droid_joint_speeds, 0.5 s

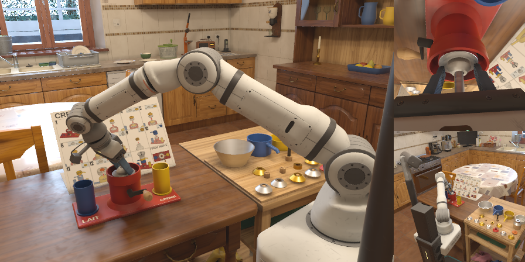R joints -36 54 64 -27 79 -53, 634 295 131, 7 -50 -86, 99 15 0, 53. Torso joints 486. Base. Camera -256 676 582, 75 -57 -33, -61 -79 -3

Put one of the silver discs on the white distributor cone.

[0.00, -0.12, 0.00, 0.01, 0.10, -0.06, 0.52, 0.000, 0.000, 0.000, 0.000]
